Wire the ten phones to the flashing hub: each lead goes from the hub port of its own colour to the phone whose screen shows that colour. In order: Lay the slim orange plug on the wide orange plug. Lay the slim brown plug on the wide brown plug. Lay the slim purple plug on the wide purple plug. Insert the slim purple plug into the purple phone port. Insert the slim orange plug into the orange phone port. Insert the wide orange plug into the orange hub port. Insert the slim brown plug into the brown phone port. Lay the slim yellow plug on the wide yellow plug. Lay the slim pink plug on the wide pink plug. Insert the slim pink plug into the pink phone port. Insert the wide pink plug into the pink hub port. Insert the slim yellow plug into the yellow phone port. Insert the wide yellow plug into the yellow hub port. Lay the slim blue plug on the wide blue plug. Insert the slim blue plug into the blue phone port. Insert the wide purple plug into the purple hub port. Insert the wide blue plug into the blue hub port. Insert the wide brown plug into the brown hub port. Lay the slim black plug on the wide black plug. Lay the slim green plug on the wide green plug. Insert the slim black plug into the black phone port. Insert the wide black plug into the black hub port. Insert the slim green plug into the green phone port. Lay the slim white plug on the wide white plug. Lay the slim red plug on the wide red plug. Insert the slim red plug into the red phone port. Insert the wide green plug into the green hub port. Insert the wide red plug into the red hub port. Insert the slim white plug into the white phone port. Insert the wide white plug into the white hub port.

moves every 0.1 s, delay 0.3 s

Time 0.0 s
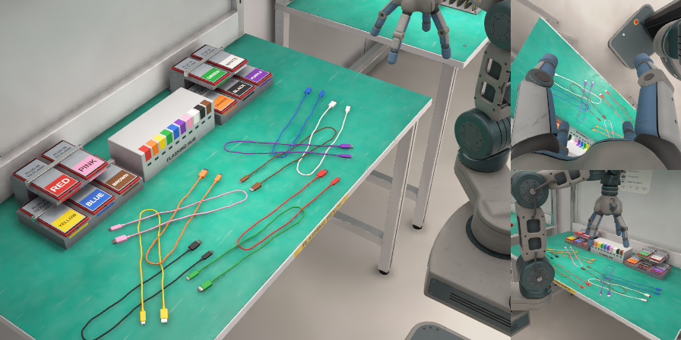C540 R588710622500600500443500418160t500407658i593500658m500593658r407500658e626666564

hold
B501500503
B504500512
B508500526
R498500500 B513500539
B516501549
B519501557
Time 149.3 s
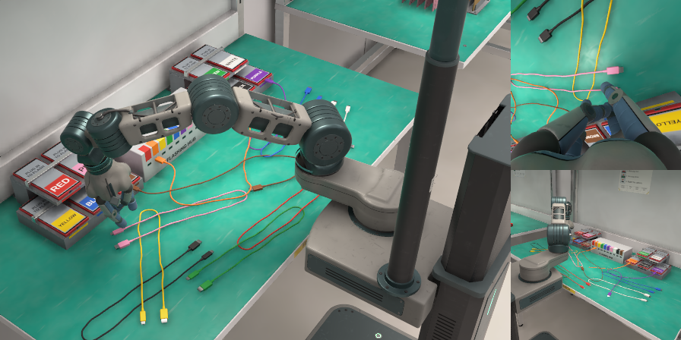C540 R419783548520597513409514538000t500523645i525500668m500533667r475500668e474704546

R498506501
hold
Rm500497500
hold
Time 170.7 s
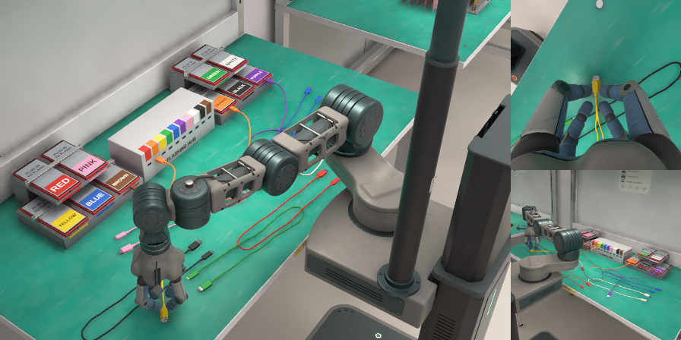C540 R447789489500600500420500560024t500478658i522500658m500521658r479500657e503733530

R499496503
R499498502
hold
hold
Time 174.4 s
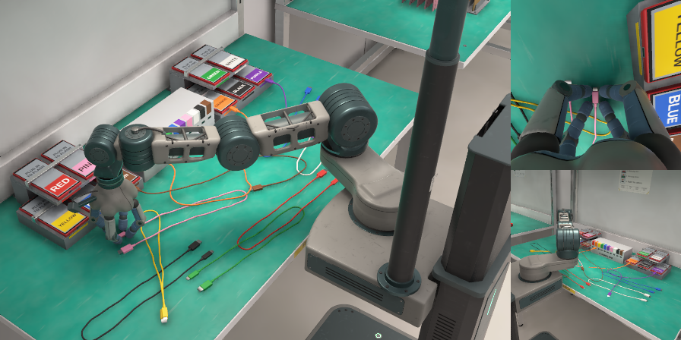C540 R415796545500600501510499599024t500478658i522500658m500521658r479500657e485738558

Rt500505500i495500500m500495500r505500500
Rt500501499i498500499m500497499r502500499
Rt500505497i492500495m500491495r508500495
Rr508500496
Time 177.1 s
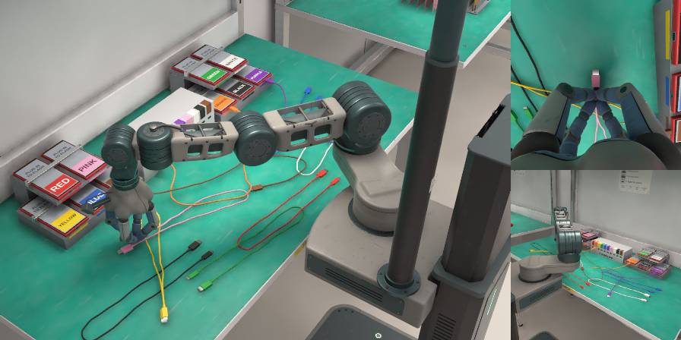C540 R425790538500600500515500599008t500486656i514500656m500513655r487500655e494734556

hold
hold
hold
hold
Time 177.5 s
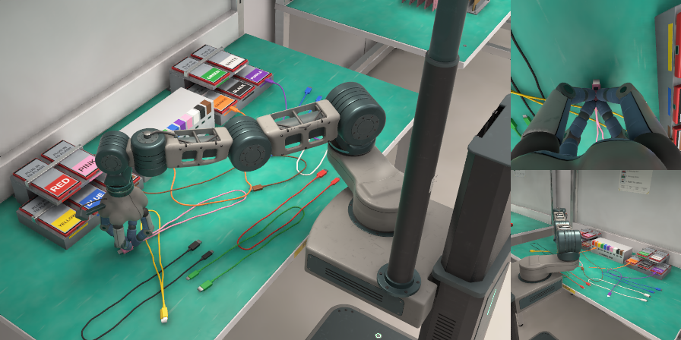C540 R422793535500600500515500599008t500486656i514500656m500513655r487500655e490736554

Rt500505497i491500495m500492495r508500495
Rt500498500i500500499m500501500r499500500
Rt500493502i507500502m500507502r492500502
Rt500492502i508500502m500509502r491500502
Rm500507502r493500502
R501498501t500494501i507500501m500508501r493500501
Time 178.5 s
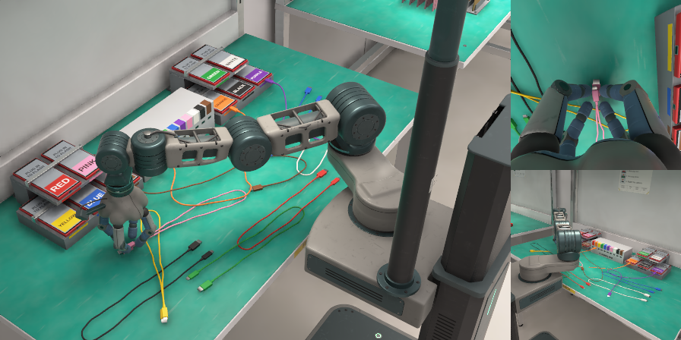C540 R423792535500600500515500599029t500475658i524500658m500524658r476500658e491736554

R510484507t500464499i539500499m500539499r461500499
R506491504t500470500i533500500m500532500r468500500
R502496502i523500499m500523499r477500499
R501498502t500490499i512500499
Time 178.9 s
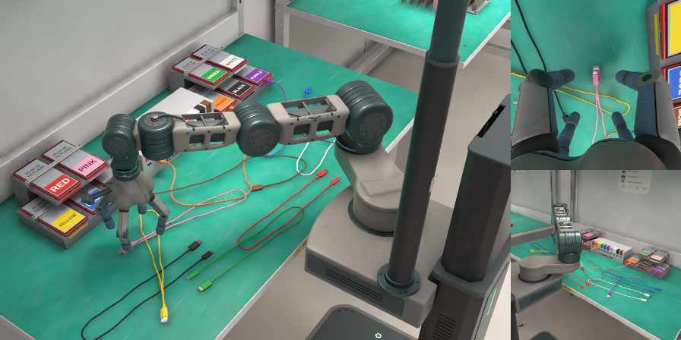C540 R427783538500600500515500599112t500433659i564500659m500564658r436500658e495727556

hold
Rm500502500
hold
hold
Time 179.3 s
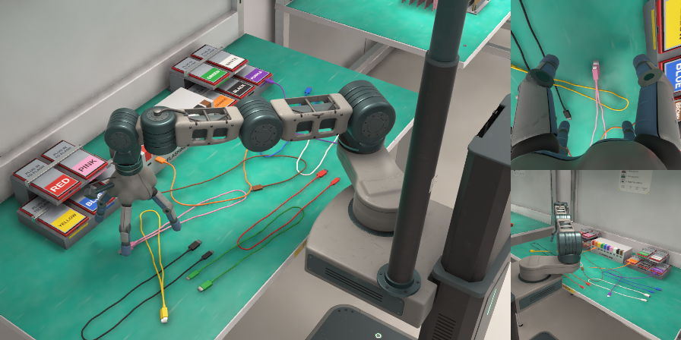C540 R428781539500600500515500599160t500409658i592500658m500592658r408500658e496724557

Rr499500500
Ri505500498r495500498
Ri515500492r485500492
Ri515500492r480500489
Ri523500485r479500487
Rr483500488
Ri513500490r489500491
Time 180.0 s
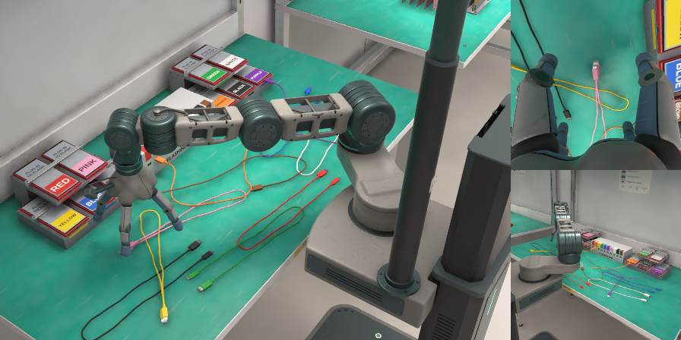C540 R428781539500600500515500599160t500407657i599500655m500594658r401500655e496724557

Ri507500494
Rr497500497
Rt500506500m500494500
R500500499500496500500t500512500m500488500
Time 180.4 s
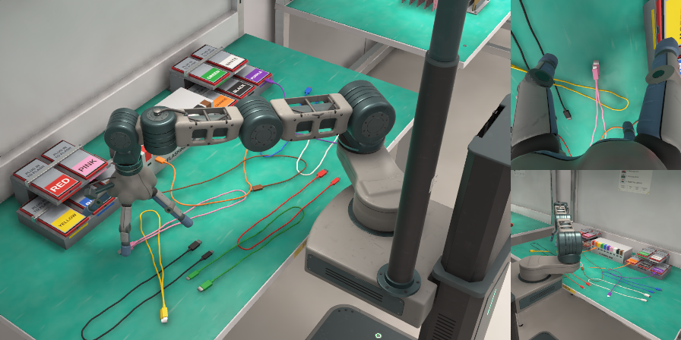C540 R428781539500600500515500599160t500407657i619500642m500594658r380500642e496724557

R499499499500491500500t500512500m500489500
R499498499500486500500t500511499m500490499
R499498499500483499500t500511500m500490500
R499498499500480499500t500512500m500489500
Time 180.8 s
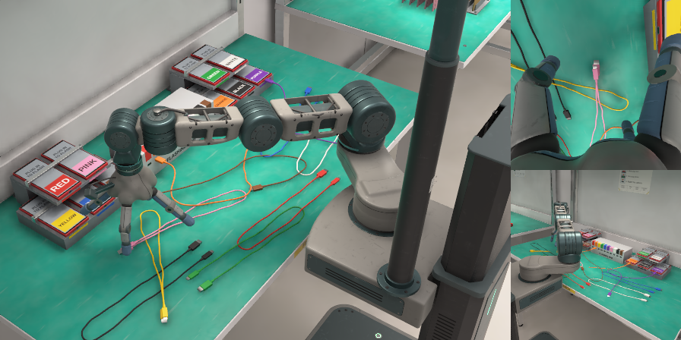C540 R428781539500600500514500599160t500411658i624500638m500590658r376500638e496724557

R498498499500477499500t500512500m500489500
R498498499500475499500t500512500m500489500
R498497498500474499500t500512500m500489500
R498497498500474499500t500512500m500489500
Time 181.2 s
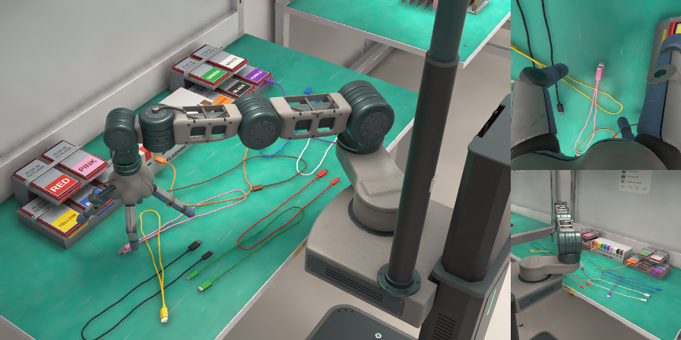C540 R428780539501600501488500599127t500429658i624500638m500575658r376500638e496723558

R498497498500475499500t500512500m500489500
R498498498500475500500t500512500m500489500
R498497498500474500500t500512500m500488500
R498497499501474500500t500512500m500488500
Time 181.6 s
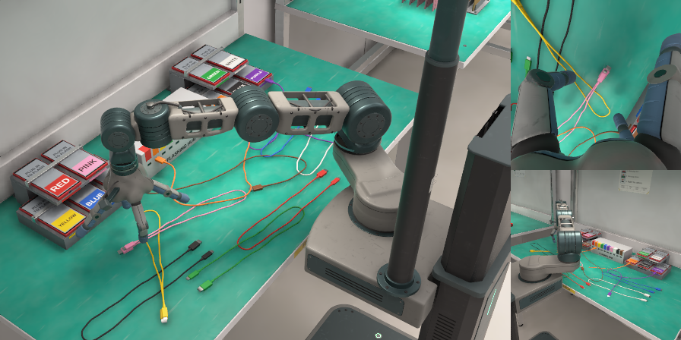C540 R427779538502600501452500587098t500444658i624500638m500562658r376500638e494718558

R498498498501475499500t500512500m500487500
R498498498501475499500t500512500m500487500
R498499498501475500500t500513500m500487500
R498499498501474500500t500511500m500487500
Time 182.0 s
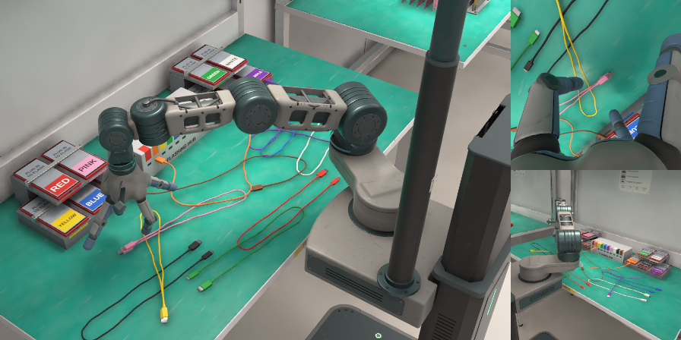C540 R426778537502600503422500563069t500460658i624500638m500548658r376500638e493712557

R498499498501474500500t500506500m500487500
R498500498501474500500t500503499m500496499
R499500499501475500500t500507497i498500502m500491496r502500502
R499500498501475500500t500502499i499500500m500496498r500500499
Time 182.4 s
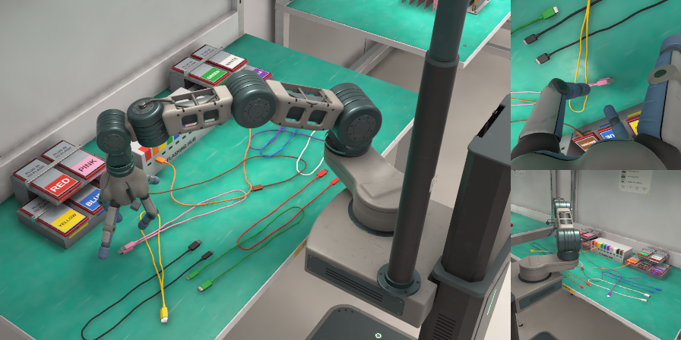C540 R425778537501600504404500530038t500475658i624500638m500532658r376500638e492707555

R498499498501474500500t500505498i498500502m500490497r502500501
R498500498501474500500t500507497i495500504m500486495r505500504
R498500498501474500500t500509496i493500506m500485494r507500506e501497498
R498500498501474501500t500494503i503500498m500505504r497500498
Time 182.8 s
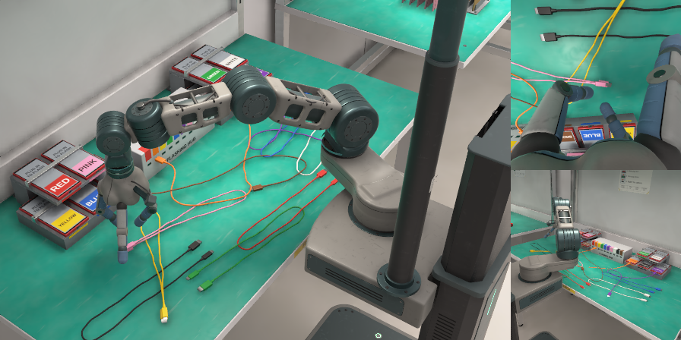C540 R424778536500600506400500497024t500481656i623500639m500524656r377500639e492703554

R498500498501475501500
R499500498501475501500
R499500499501474500500m500505502
R498499499501474501500m500502500
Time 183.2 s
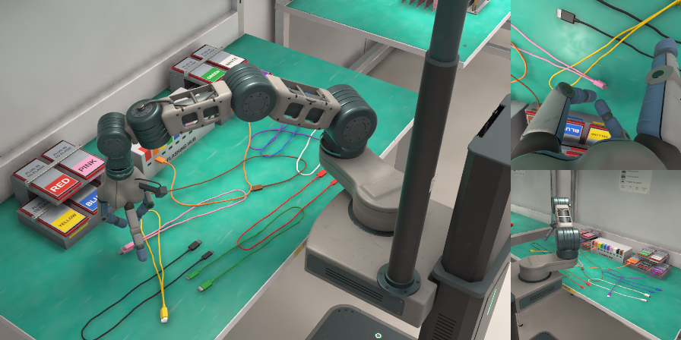C540 R423778535497600506411500454005t500487654i619500643m500511652r381500642e493701553

R498500498501474501500e503500501
R498500498500475501500
R498500499500475500500
R498499499500474501500
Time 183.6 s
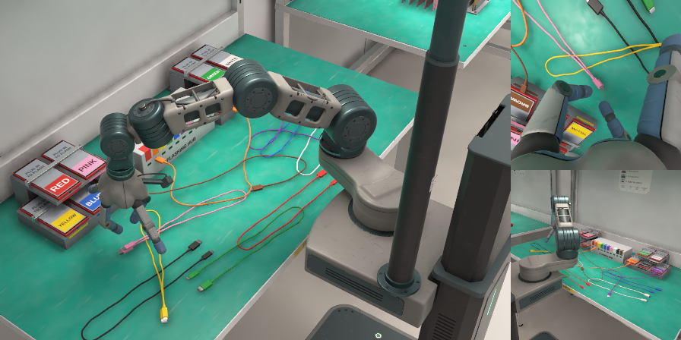C540 R422778534494600506431500428023t500479658i624500638m500521658r376500638e494699553

R498500498501474501500
R499499499501475501500
R499500498500475501500
R498500499499474501500
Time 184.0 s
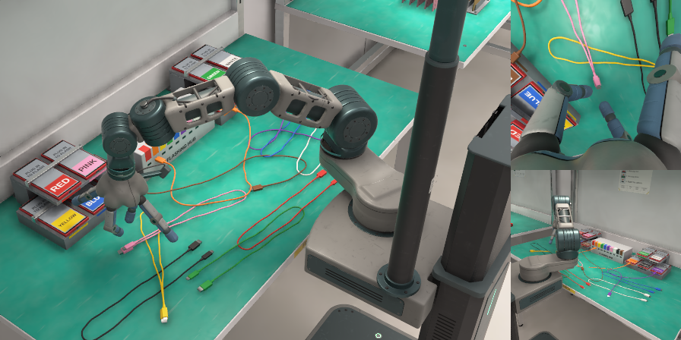C540 R421778533490599503468500405024t500478658i624500638m500522657r376500638e494699555

R498500499500474501500
R498500499500475501500e500504505
R498500498500475501500
R498500499499474501500
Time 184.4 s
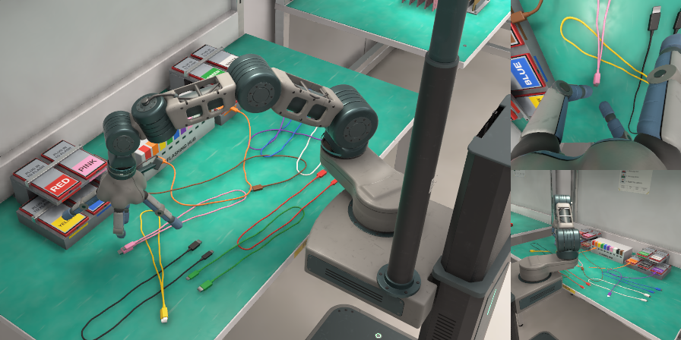C540 R421778533488599499506500400024t500478658i624500638m500522657r376500638e495698556

R498500499499474501500
R498499499499477501500
R498499499500480500500
R499500499500485500500
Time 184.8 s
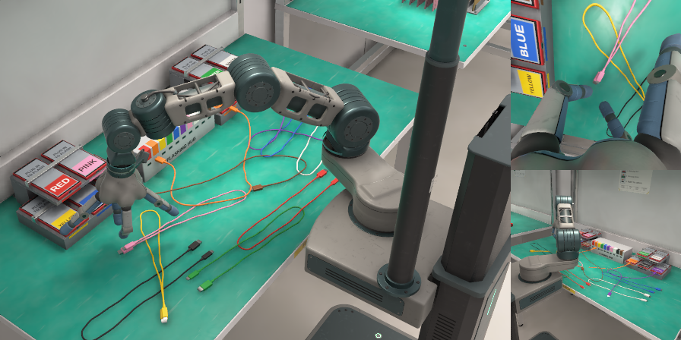C540 R420778532488599496538500408024t500478658i624500638m500522657r376500638e494699558

R499501500500491500500
hold
R500500500500499500500
hold
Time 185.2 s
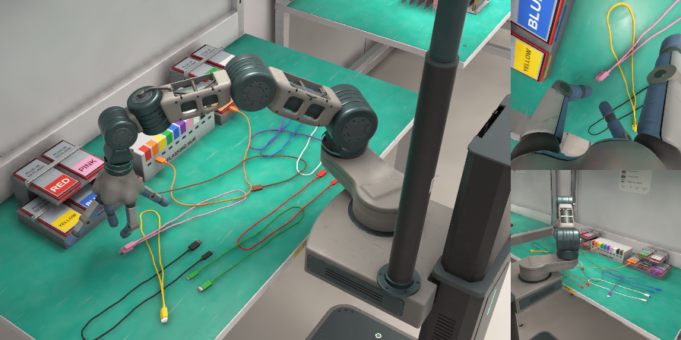C540 R419778531490599491568500427024t500478658i624500638m500522657r376500638e493699560

hold
hold
R506509506499500500500
R512519512
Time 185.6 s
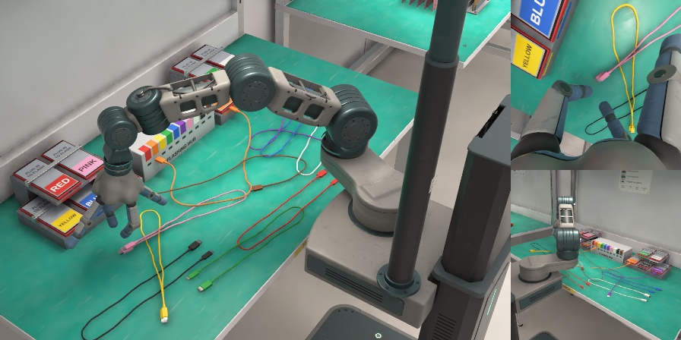C540 R419778531490599491570500429024t500478658i624500638m500522657r376500638e493700560

R513529514
R509534510
R505530505e502513503
R502520502
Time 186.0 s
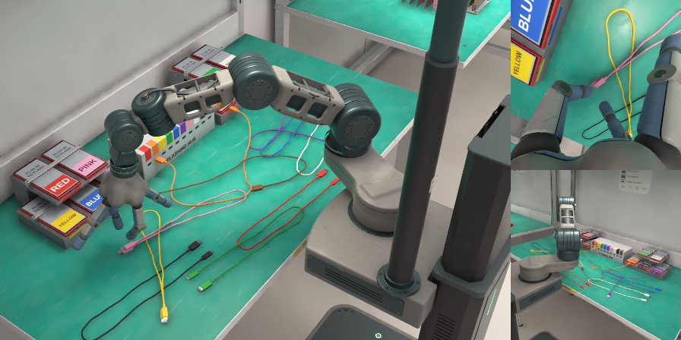C540 R422783535490599490570500429024t500478658i624500638m500522657r376500638e494700562

R500511500
R500507500
hold
hold
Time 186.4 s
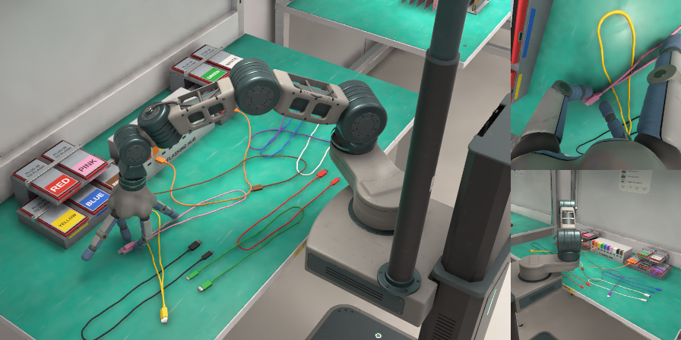C540 R424794537490599490571500429024t500478658i624500638m500522657r376500638e495704563

hold
R499500499t500505500m500495500
hold
R500500500t500505500m500495500
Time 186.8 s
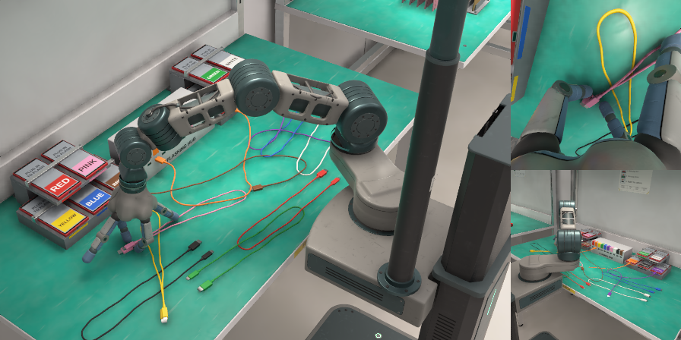C540 R424795537490599490571500429024t500478658i624500638m500522657r376500638e495705563

Rt500505500m500495500
Rt500505500m500495500
Rt500506500m500495500
Rt500506497m500493496
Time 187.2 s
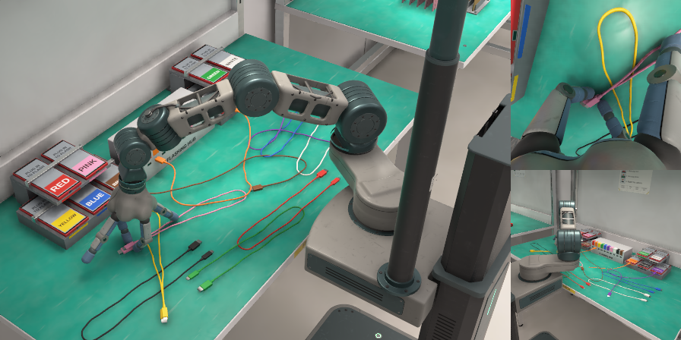C540 R424796537490599490570500429015t500483658i624500638m500517657r376500638e495705563

Rt500516490i497500502m500477485r503500502
Rt500524482i494500505m500464472r506500505
Rt500527480i493500506m500460467r507500506
Ri493500505m500460468r507500505
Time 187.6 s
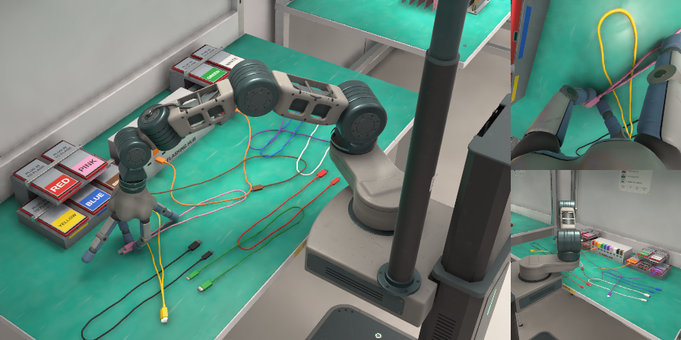C540 R424795537490599490570500429008t500487658i624500638m500515658r376500638e495705563

Rt500526482i493500505r507500505
Ri493500505r507500505
Ri493500505r507500505
Ri493500505r507500505
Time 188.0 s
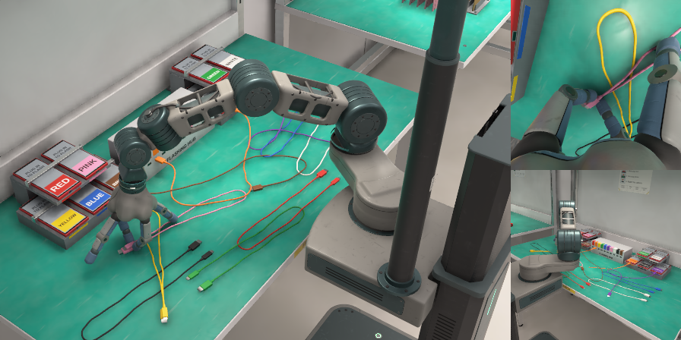C540 R424795537490599490570500429005t500489656i619500642m500513657r384500645e495705563

R499493501499501501500i493500505r507500504
R499480503499504501500i493500505r507500504
R499473511500515501500i493500505r506500503
R498473522500531501500i493500505r506500503
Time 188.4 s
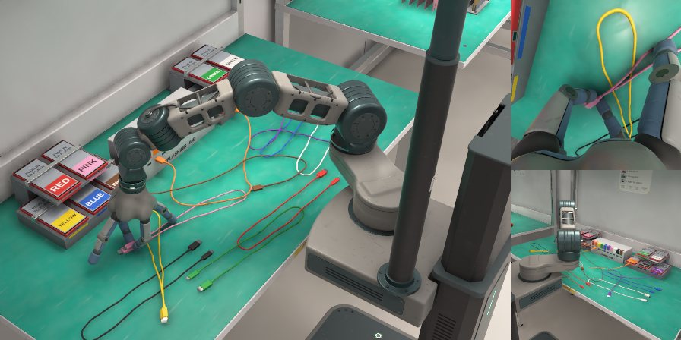C540 R424795537491599490570500429005t500489656i617500643m500513657r392500650e495705563

R497477529499542501500i493500504r505500502
R497480532499546501500i493500504r504500502e509492507
R497482532500547501500i492500504
R496483532500547501500
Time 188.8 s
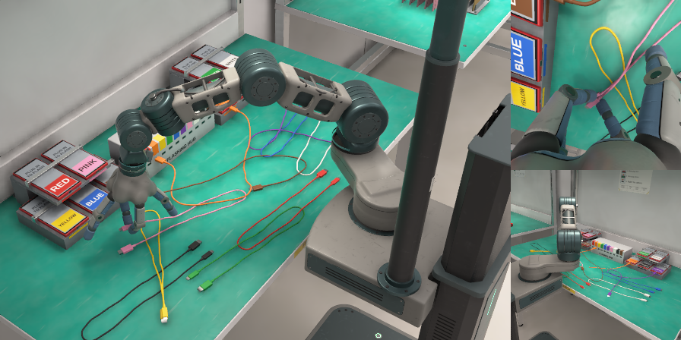C540 R423785543486599493544500410005t500489656i607500651m500513657r400500655e498700565

R492484533501545501500
R488488535501541501500
R483494531501530501500
R480501524501515500500
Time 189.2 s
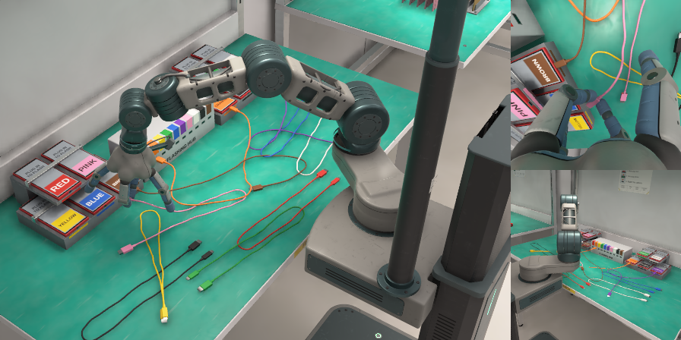C540 R421777557483598503477499403005t500489656i599500655m500513657r403500656e501696567

R482504515
R487504508500501500500
R493502504e494507501
R497501502e499505501
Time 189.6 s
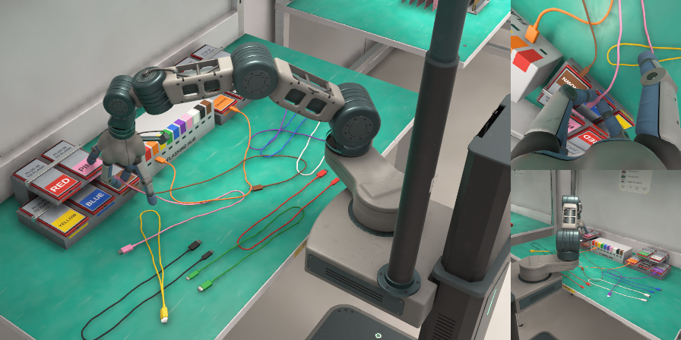C540 R413775569485598510444500417005t500489656i599500655m500513657r403500656e495698568

hold
hold
R500500500
hold
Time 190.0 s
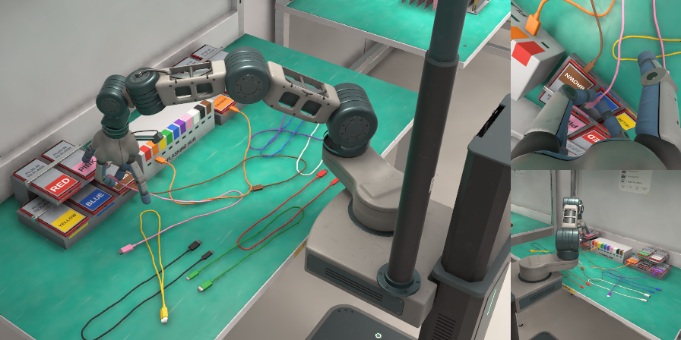C540 R411776571485598510443500418005t500489656i599500655m500513657r403500656e491701569

hold
R491501506500499501500t500528479i499500501m500457463
R483502512t500529478m500456461
R484502511499499501500
R490500507
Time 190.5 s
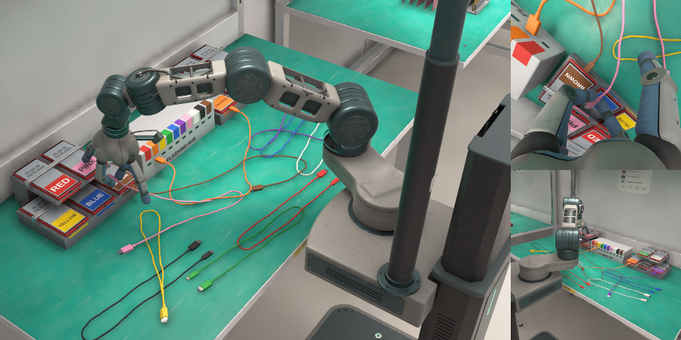C540 R410776571485598510443500418005t500489656i599500655m500513657r403500656e491701569

R495499505
R496500503
R497500502
R498499502
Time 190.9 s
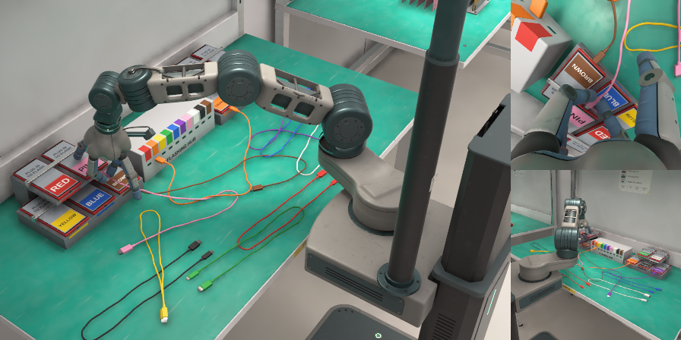C540 R405776575484598509444498417004t500489656i598500656m500513657r403500656e487704570

hold
hold
R497499503
R495498504
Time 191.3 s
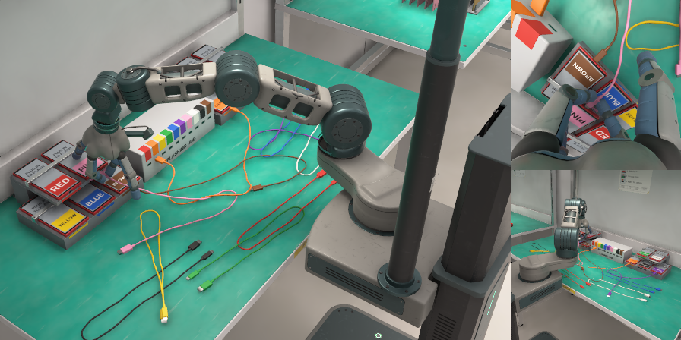C540 R404777575484598509445498417004t500489656i598500656m500513657r403500656e486704570

hold
hold
hold
R495498505
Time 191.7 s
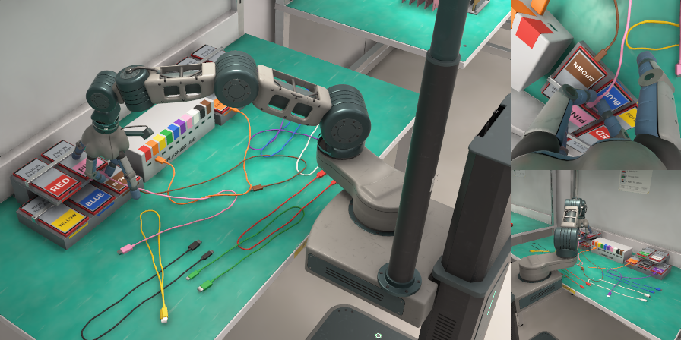C540 R404776575484598509445499417004t500489656i598500656m500513657r403500656e485704570

R493498506
R493498506
hold
hold
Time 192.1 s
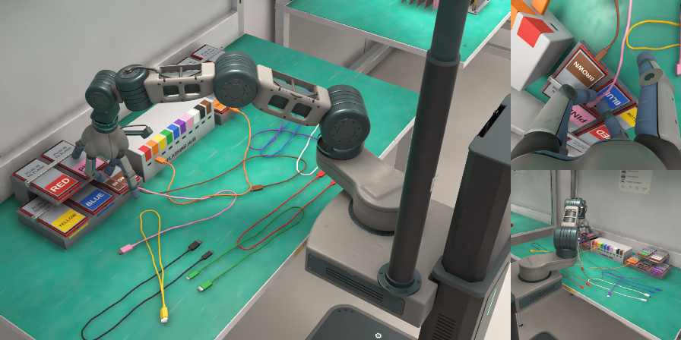C540 R403776576485598509445499417004t500489656i598500656m500513657r403500656e485704570

hold
hold
Rt500523485m500464473
R498498503t500508496m500487493
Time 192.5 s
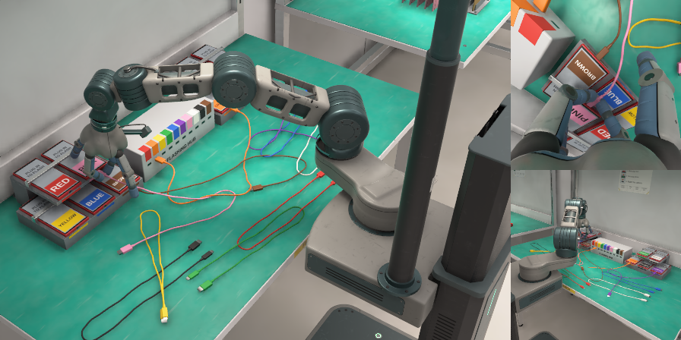C540 R403776576485598509445499417004t500489656i598500656m500513657r403500656e484705570

R498498502t500499500m500501500
R499498502t500497500m500503500
R500498501
R503499499m500500499
R508498495
R513497491t500494500i505500498m500504499r495500498
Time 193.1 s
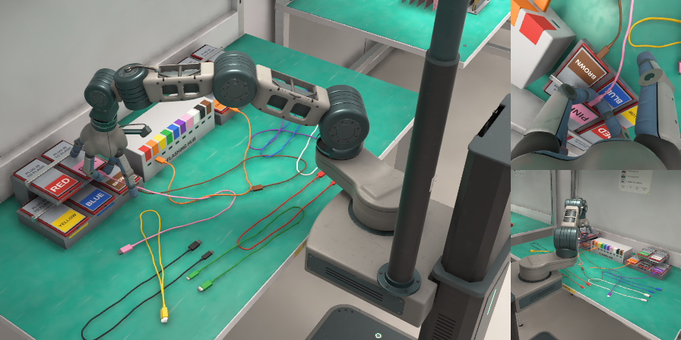C540 R402776576484598509445498417010t500487656i598500656m500516658r403500656e484704570

R518491487t500493501i515500491m500506500r485500492e516491497
R521485485t500494501i519500488m500505500r485500491
R518483487t500497501i517500488r486500491
R513485492i512500490r488500491
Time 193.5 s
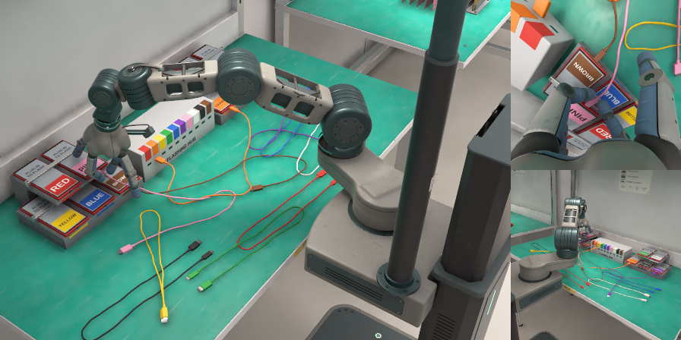C540 R405775575483598509444498417014t500485656i599500656m500517657r402500656e488702570

R506492496t500499500i508500493r489500491
Rt500499500
R500500500i503500498r495500496
hold
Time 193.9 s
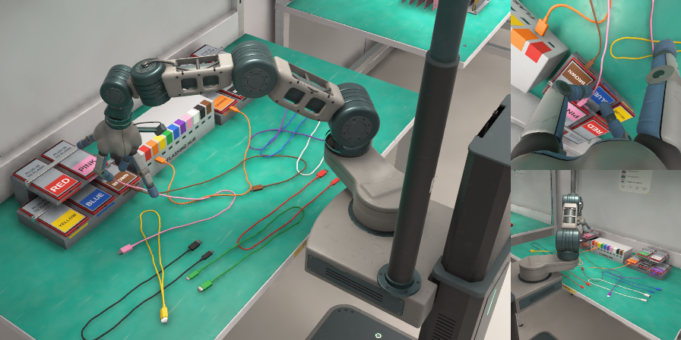C540 R412769570483598509444498417024t500479657i617500644m500522657r386500646e495697569

R500500499500498500500t500504500m500495500
R500502491500491500500t500507500m500493500
R501505481500483499500t500507497i499500501m500489495r501500501
R501507471500473499500t500503500i500500499m500497500r500500499
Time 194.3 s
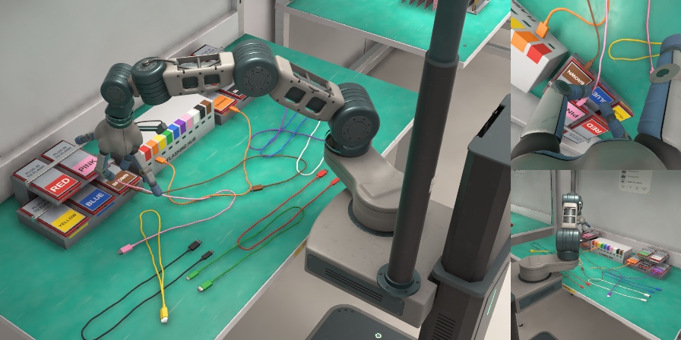C540 R413768569483598509444498417025t500478657i624500638m500522657r376500638e495696569

R501509463500465500500t500503501i500500499m500498501r500500499
R501510458500461500500t500501502i501500499m500501503r499500499e502504493
R502510456500460500500t500501500m500499500e497506491
R501510456500459500500t500514492i499500502m500480488r502500502e496507491
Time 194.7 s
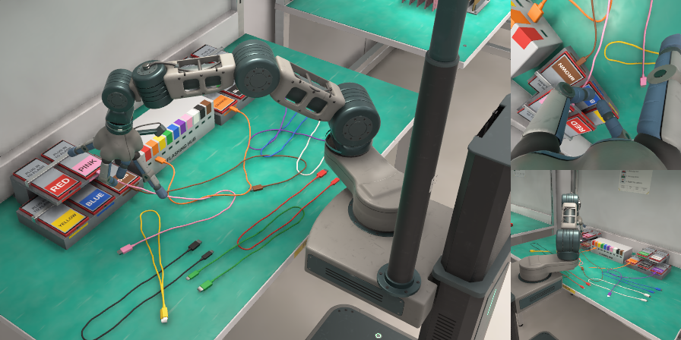C540 R413770562483598505466499406009t500485656i623500639m500514655r377500639e496696567

R501510457500460500500t500501500i500500501m500499500r500500501e493508490
R501508465500467501500t500506497i496500503m500490495r504500503
R501506474500476501500t500500501i493500506m500499500r507500506
R501504485500485500500t500508496m500489494
